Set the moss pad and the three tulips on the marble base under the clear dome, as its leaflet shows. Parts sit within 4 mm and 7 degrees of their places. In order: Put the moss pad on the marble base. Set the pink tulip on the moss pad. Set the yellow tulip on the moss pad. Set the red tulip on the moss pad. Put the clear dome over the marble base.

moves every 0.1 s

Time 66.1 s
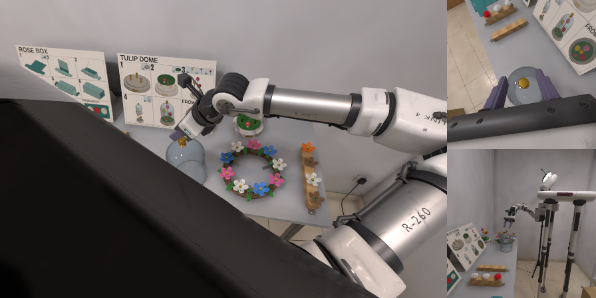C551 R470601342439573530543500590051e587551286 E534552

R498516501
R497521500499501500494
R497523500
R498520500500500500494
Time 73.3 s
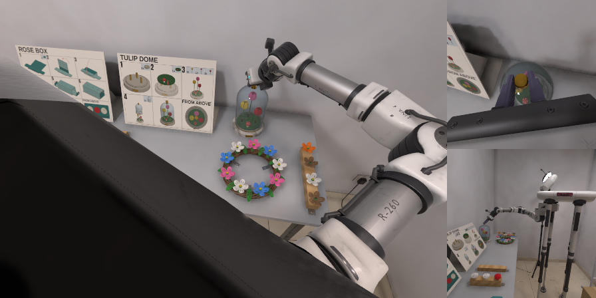C552 R531606409481573566596500528023e586563293 E534552

R500504500
R500505500
hold
R500501499
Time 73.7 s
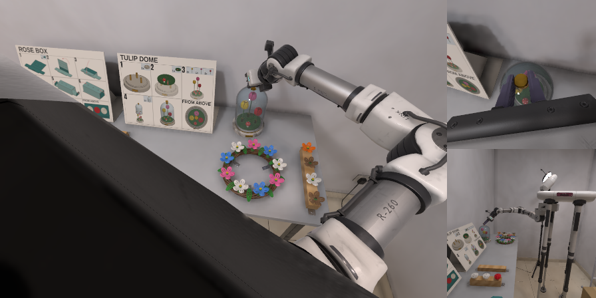C552 R530608409481573566596500528023e586564293 E534552

hold
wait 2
R500501500499500500527
hold
R500501500500500500500
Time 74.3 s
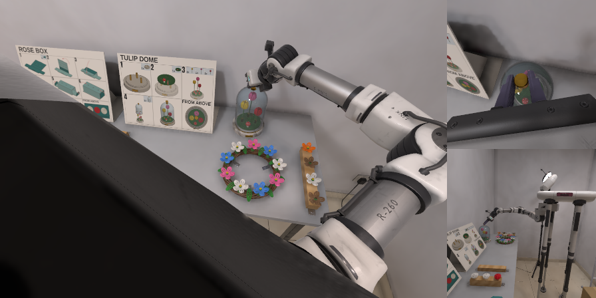C551 R531608409481573565596500528031e586564293 E534552

hold
hold
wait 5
R500498499
R500494498
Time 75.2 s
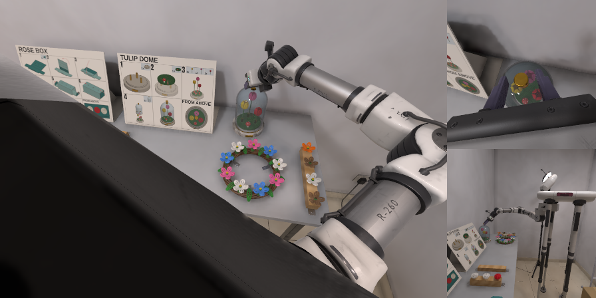C552 R531608409481573566596500528050e586564293 E534552

R501487497
R502480496
R502472494500500500517
R502466492
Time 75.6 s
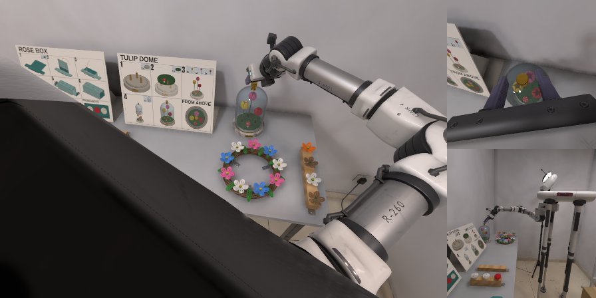C552 R531601408481573566596500527050e587561291 E534552

R502464491500500500539
R502465492
R502470493500500500540
R502475494
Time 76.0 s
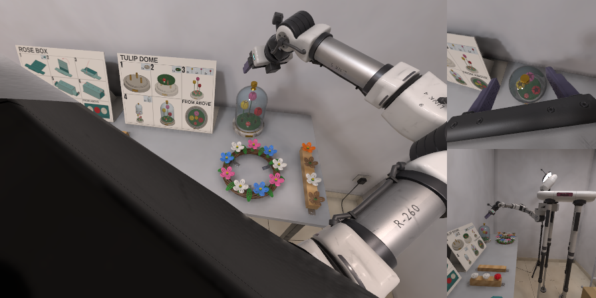C551 R532587404482573566596500527093e587554288 E534552

R502481496500500500517
R501486497
R501492498
R500497499
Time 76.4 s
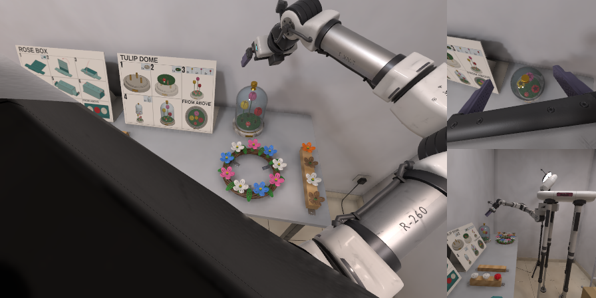C551 R532581403482573566596499527110e587552287 E534552

hold
hold
hold
hold
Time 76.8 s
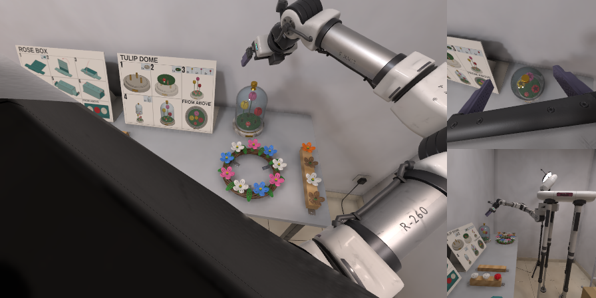C551 R532581403482573566596500527110e587551287 E534552

hold
hold
hold
hold
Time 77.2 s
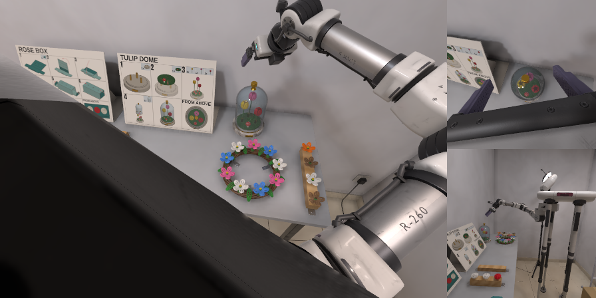C551 R532581403482573566596500527110e587551287 E534552

done
